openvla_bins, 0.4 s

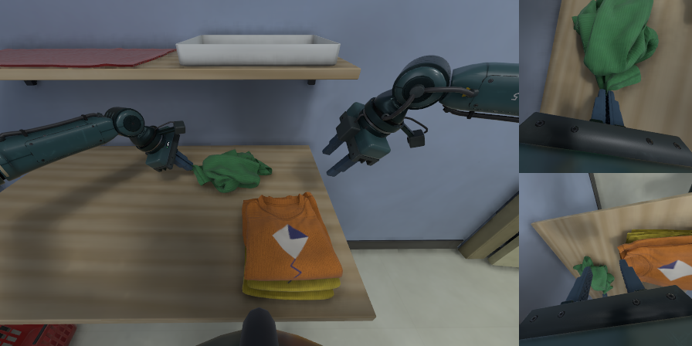R 163 -28 458, -34 49 80, -1 85 -52, 49. L -219 -23 616, 38 43 82, 0 89 -46, 3. Base. Head 0 38. Camera 1204, 0 -79 -62

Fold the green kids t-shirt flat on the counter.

128 128 128 128 128 128 115 128 128 128 128 128 128 0 112 155 128 128 128
